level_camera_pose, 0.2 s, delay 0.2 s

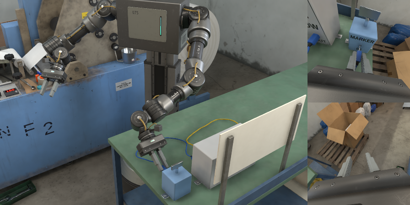R -511 743 1334, -26 59 -76, -95 0 32, 42. L 34 858 948, 46 58 -67, -82 0 -57, 15. Base. Camera 912, 0 51 86, 100 0 0
R372686584474559424405500532042 L508714487546558433418500443015 B500500500

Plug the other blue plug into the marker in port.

L510714485546558433418500443000
